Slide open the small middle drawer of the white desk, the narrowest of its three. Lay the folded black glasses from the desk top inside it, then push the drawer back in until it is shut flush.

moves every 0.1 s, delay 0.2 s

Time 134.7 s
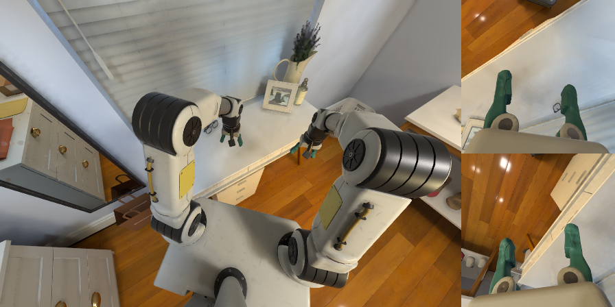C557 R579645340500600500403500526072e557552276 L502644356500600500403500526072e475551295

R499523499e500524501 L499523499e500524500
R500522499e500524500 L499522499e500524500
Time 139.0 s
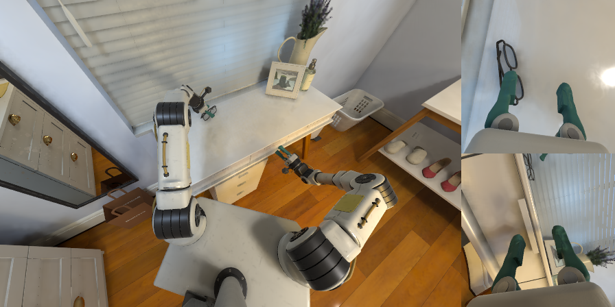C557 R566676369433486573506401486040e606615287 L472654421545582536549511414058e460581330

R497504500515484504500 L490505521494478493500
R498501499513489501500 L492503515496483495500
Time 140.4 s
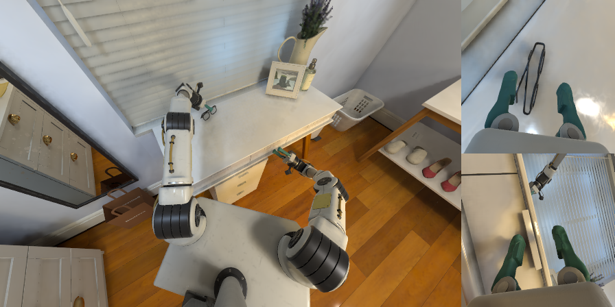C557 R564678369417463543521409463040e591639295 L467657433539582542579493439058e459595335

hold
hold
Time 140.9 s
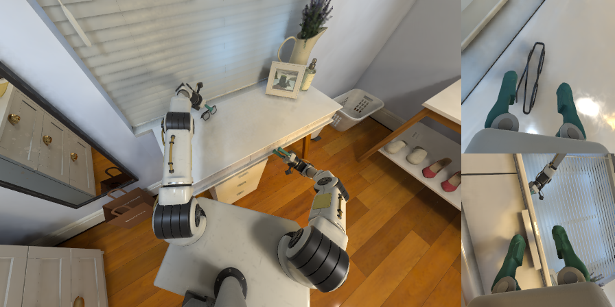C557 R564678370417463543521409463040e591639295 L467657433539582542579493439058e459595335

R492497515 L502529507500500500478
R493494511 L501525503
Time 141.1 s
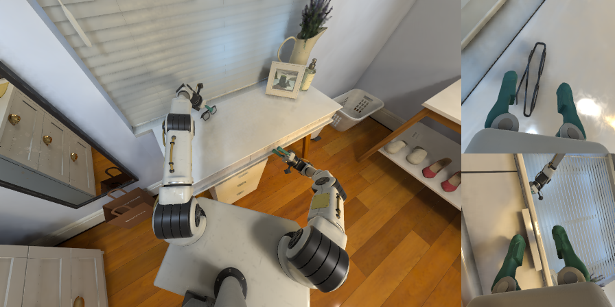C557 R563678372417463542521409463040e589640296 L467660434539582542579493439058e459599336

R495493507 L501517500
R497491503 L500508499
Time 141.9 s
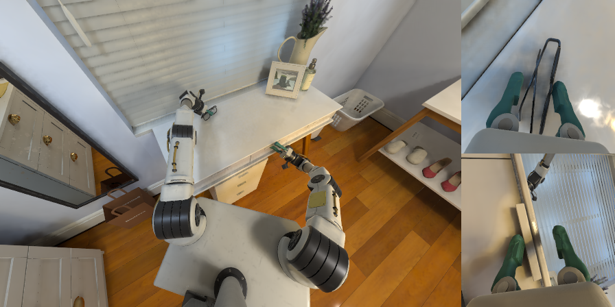C557 R560675376417464543521409464041e587639298 L467669436540582542579493439041e458612338

R523496461 L500497497
R528496453e531482477 L500494497
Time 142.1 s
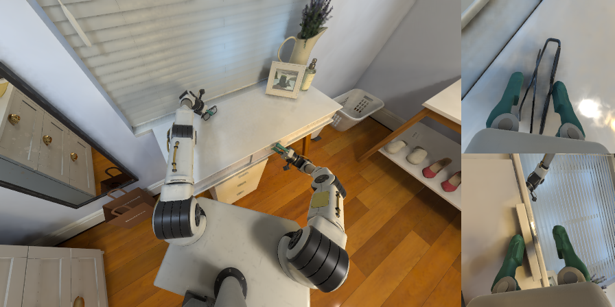C557 R562675373417464543521409464041e590637297 L467669436540582542579493439041e458612338

R531496447 L501490496
R533496443 L502486495
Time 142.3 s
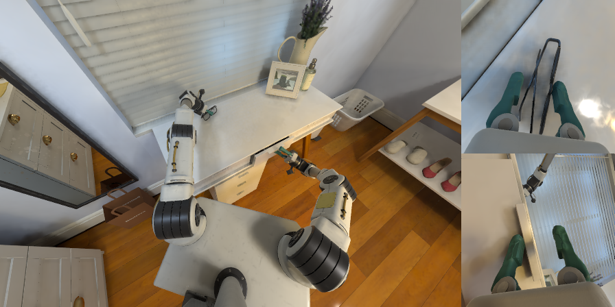C557 R566675366417464543521409464041e596633294 L467669436540582542579493439041e458611337

R534496442 L503485493
R534496442 L503485491
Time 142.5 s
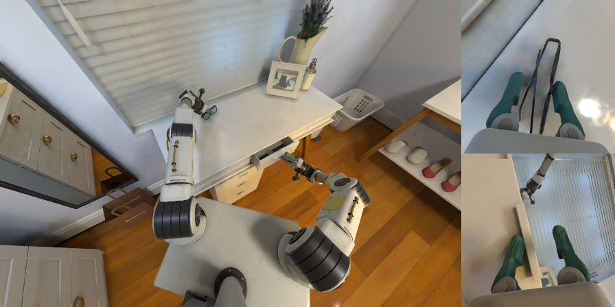C557 R572675357417464543521409464041e602629288 L467668436540582542579493439041e458609337

R534496443e520492468 L505486488
R533496444e520497462 L507486486
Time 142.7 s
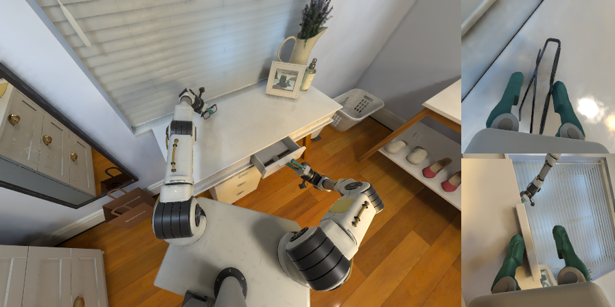C557 R578675346417464543521409464042e606626284 L468666435539582542579493439041e459605337

R531496448e516498465 L508488484
R526496455e512500471 L507489485
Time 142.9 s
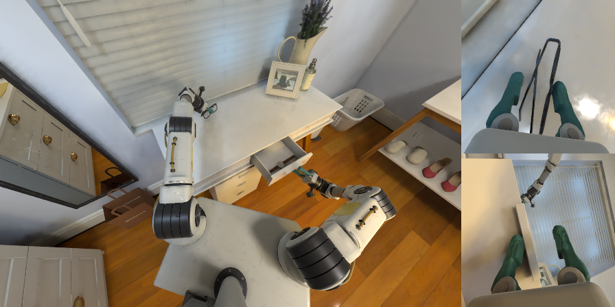C557 R584675335417464543520409464042e610624278 L469663434539582542579493439041e460599336

R521496464e509502473 L506492487
R515496474e506502479 L505494490
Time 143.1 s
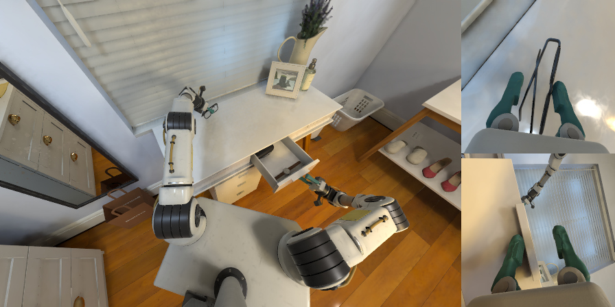C557 R590675326417464543521409464042e613623271 L470661431539582542579493439041e461594335

R510496482 L503495492
R505496490 L501496495
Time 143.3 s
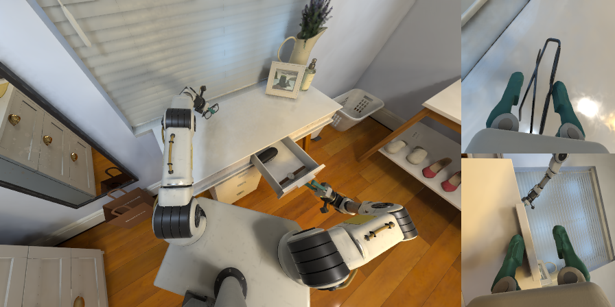C557 R594675319417464543521409464042e615623266 L471659429539582542579493439041e461589334

hold
hold
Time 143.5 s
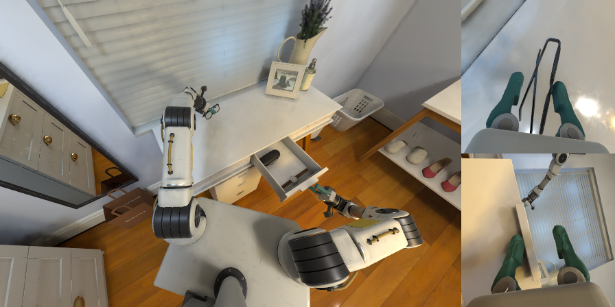C557 R596675315417464543521409464042e616624263 L472659428539582542579493439041e462587333

hold
hold
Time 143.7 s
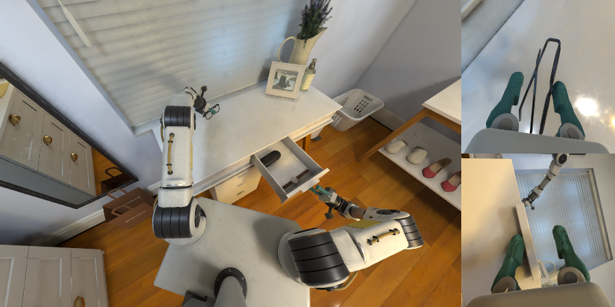C557 R596675314417464543521409464042e616624263 L472659427539582542579493439041e462587333

hold
L498499499
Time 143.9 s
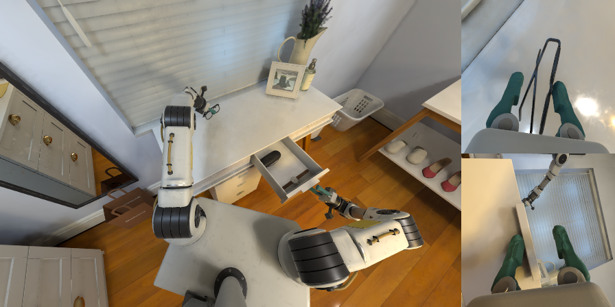C557 R596675314417464543521409464042e616624262 L472659427539582542579493439041e462587332

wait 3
L507499493
L517500487501502500500
L531501478501503500500
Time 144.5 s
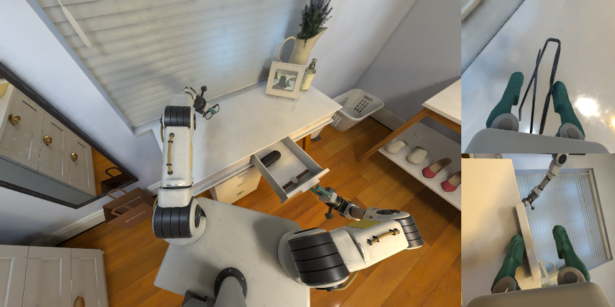C557 R596675314417464543521409464042e616624262 L472659427539582542579493439041e462587333

L540502471500505500500
L547502466500506500500
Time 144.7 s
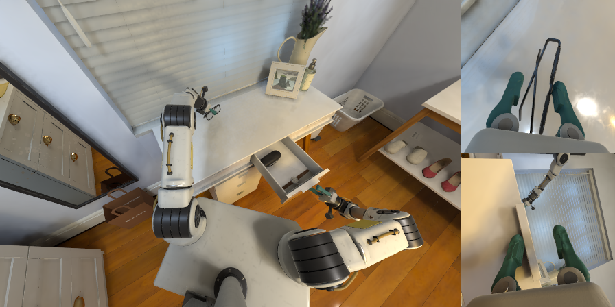C557 R596675314417464543521409464042e616624262 L475659425540582542579493439041e463584331

L550503464500506500500
L551503463500506500500
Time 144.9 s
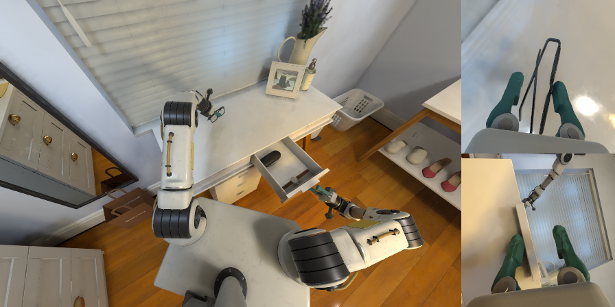C557 R596675314417464543521409464042e616624262 L480659422540581542578494437041e465580329

L551503463500506500500
L551503463500506500500
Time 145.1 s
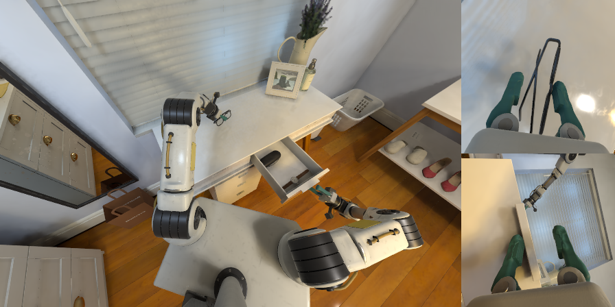C557 R596675314417464543521409464042e616624263 L489660415542581541575494434041e468575326

L551503464500506500500
L551503464500506500500
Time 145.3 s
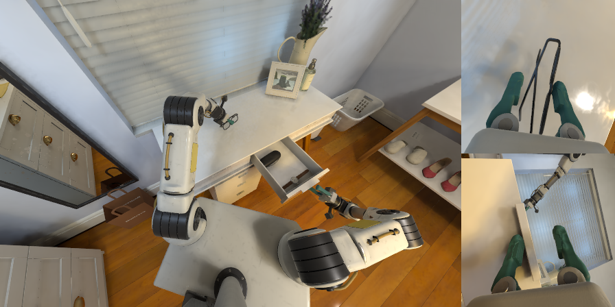C557 R596675314417464543521409464042e616624263 L501661407543581539572495431041e471572323

L551503464500506500500
L550502464501506500500
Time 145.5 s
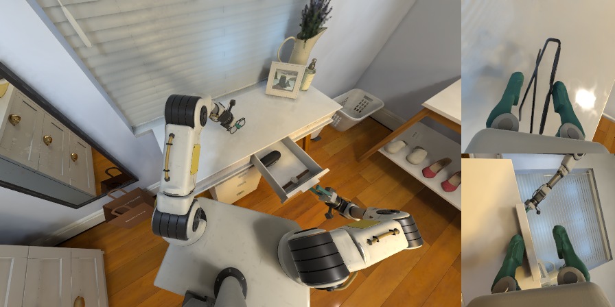C557 R596675314417464543521409464042e616624263 L511662400545581538569495428041e473569321

L550503463501506500500
L551502463501506500500
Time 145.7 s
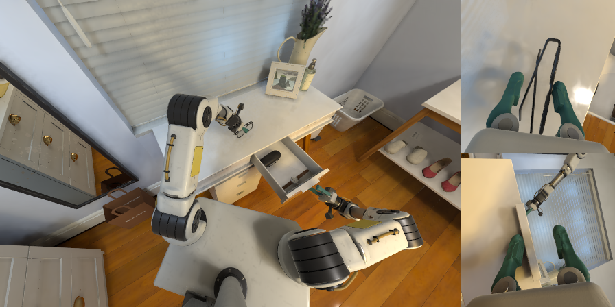C557 R596675314417464543521409464042e616624263 L521662393546581536567495426041e476568319

L551503464500507500500
L550503464500506500500
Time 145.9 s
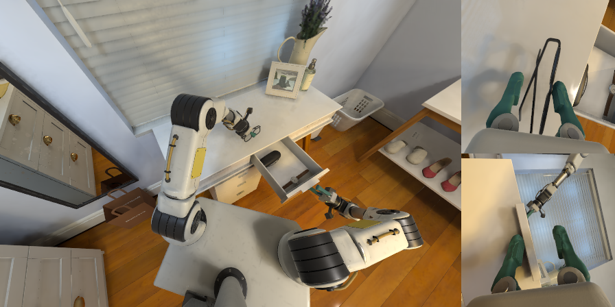C557 R596675314417464543521409464042e615624263 L531663386547581535564496423041e479567317

L550503464500506500500
L550502464501506500500
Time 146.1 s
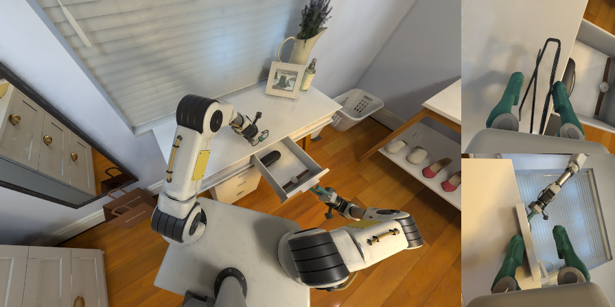C557 R596675314417464543521409464042e615624263 L541664380548581533560496420041e483567316

L550503464501506500500
L549509464501504500500
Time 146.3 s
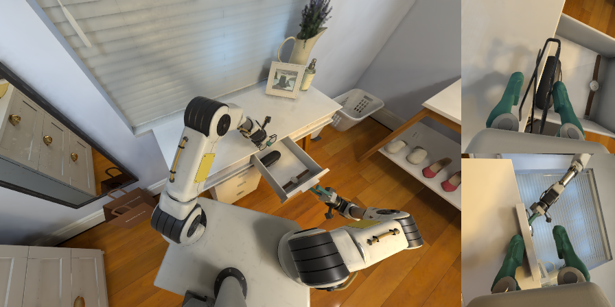C557 R596675314417464543521409464042e615624263 L550665373550581531557496418041e488567314

L546517467501503500500
L537530473
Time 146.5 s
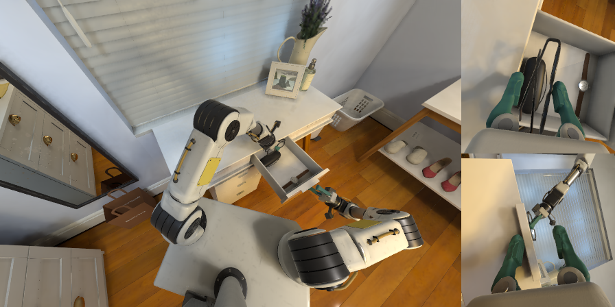C557 R596675314417464543521409464042e615624263 L560665366551581529554497416041e494568311

L527543480500501499500
L515549488
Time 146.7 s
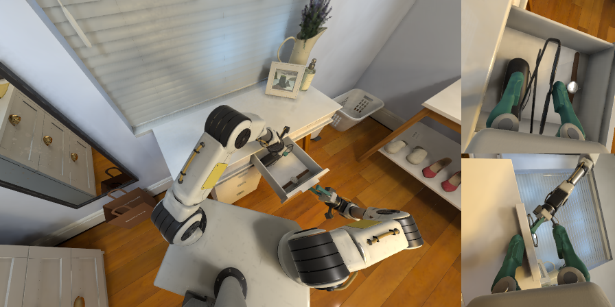C557 R596675314417464543521409464042e615624263 L567667361551581529552497415041e500571308

L505546495
L500537499
